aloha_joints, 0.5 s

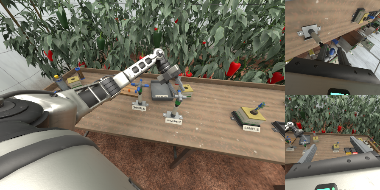R joints 36 75 43 143 -82 94 19, 295 -289 491, 93 24 -29, 33 -88 35, 110. L joints 57 24 -38 66 -85 93 42, 525 84 164, -16 -75 -64, 27 -65 71, 33. Torso joints 462. Base. Head 32 44. Camera 109 44 489, 61 39 -69, 54 -84 0
[1.000, 0.410, -0.659, 1.150, -1.479, 1.630, 0.741, 0.30, 0.636, 1.311, 0.757, 2.487, -1.438, 1.638, 0.325, 1.00, 0.462, 0.000, 0.000, 0.000, 0.565, 0.765]

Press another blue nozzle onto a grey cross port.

[1.069, 0.503, -0.609, 1.188, -1.478, 1.725, 0.725, 0.30, 0.634, 1.303, 0.760, 2.492, -1.440, 1.643, 0.325, 1.00, 0.463, 0.000, 0.000, 0.000, 0.564, 0.765]
